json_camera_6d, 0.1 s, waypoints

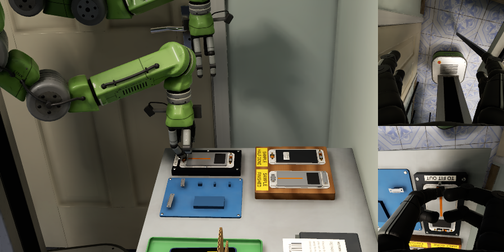R -14 71 1356, 7 90 43, 12 -44 89, 0, tips 1 1 146, 18 11 108, -18 11 108, -18 -11 108. L 42 -185 1518, 7 86 51, 9 50 -86, 126, tips 18 74 147, 18 -74 147, -18 -74 147, -18 74 147. Camera 780, -8 -86 -51
{"right": {"position": [-0.014, 0.071, 1.356], "rotation": [-0.991, 0.008, 0.136, 0.119, -0.436, 0.892], "gripper": 0.000, "thumb": [0.001, 0.001, 0.146], "index": [0.018, 0.011, 0.108], "middle": [-0.018, 0.011, 0.108], "ring": [-0.018, -0.011, 0.108]}, "left": {"position": [0.042, -0.185, 1.518], "rotation": [0.993, -0.109, 0.040, 0.090, 0.499, -0.862], "gripper": 0.126, "thumb": [0.018, 0.074, 0.147], "index": [0.018, -0.074, 0.147], "middle": [-0.018, -0.074, 0.147], "ring": [-0.018, 0.074, 0.147]}}

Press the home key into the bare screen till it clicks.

{"right": {"position": [-0.014, 0.085, 1.365], "rotation": [-0.989, 0.000, 0.147, 0.132, -0.434, 0.891], "gripper": 0.000, "thumb": [0.001, 0.000, 0.147], "index": [0.018, 0.011, 0.108], "middle": [-0.018, 0.012, 0.108], "ring": [-0.018, -0.012, 0.108]}, "left": {"position": [0.041, -0.185, 1.518], "rotation": [0.993, -0.110, 0.040, 0.090, 0.499, -0.862], "gripper": 0.126, "thumb": [0.018, 0.074, 0.147], "index": [0.018, -0.074, 0.147], "middle": [-0.018, -0.074, 0.147], "ring": [-0.018, 0.074, 0.147]}}
